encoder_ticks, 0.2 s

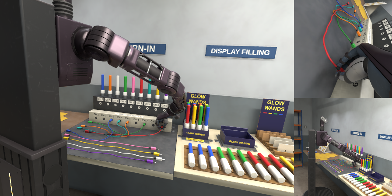R joints 59 40 -90 46 132 -61 -126, 518 -241 38, 23 6 -97, -25 97 0, 9, tips 13 28 105, 20 48 106, 5 52 105, -8 34 55, -18 32 50. Torso joints 730. Base. Camera -379 -569 421, 88 43 -20, 45 -89 5
2718,2506,1028,2574,3548,1358,616,9,13,28,105,20,48,106,5,52,105,-8,34,55,-18,32,50,730,0,0,2048

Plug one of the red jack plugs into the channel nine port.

2718,2506,1028,2573,3548,1358,616,0,18,64,84,16,31,97,4,33,95,-8,34,52,-18,32,48,730,0,0,2048
